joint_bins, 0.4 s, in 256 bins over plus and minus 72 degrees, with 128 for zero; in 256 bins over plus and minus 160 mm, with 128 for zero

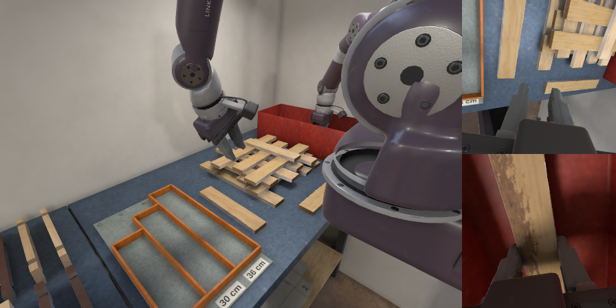R joints 40 64 25 55 1 37 -40, 439 -506 49, 0 0 -100, -2 -100 0, 46. L joints 1 15 37 107 57 35 -52, 385 87 219, 1 -48 -88, 0 -88 48, 28. Torso joints 858. Base. Camera 31 448 456, 64 -63 -44, -71 -71 -2

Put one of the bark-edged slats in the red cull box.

128 135 127 123 128 127 128 99 128 128 128 128 128 128 128 75 128 128 128 128
